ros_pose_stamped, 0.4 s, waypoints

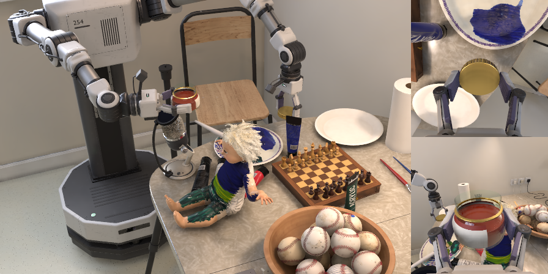R 786 144 351, 25 97 0, 97 -25 -1, 76. L 603 549 108, 0 -4 -100, -96 -29 1, 67. Camera 2116 -223 1171, -79 24 -57, 33 94 -5
right_pose: {position: {x: 0.7856, y: 0.1440, z: 0.3512}, orientation: {x: -0.561, y: -0.432, z: -0.556, w: 0.436}}
right_gripper: {position: 0.0762}
left_pose: {position: {x: 0.6032, y: 0.5486, z: 0.1079}, orientation: {x: 0.804, y: -0.594, z: 0.014, w: 0.017}}
left_gripper: {position: 0.0668}

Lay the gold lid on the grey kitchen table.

right_pose: {position: {x: 0.7856, y: 0.1441, z: 0.3518}, orientation: {x: -0.561, y: -0.435, z: -0.553, w: 0.436}}
right_gripper: {position: 0.0675}
left_pose: {position: {x: 0.6187, y: 0.5767, z: 0.0347}, orientation: {x: 0.772, y: -0.636, z: 0.001, w: 0.000}}
left_gripper: {position: 0.0572}
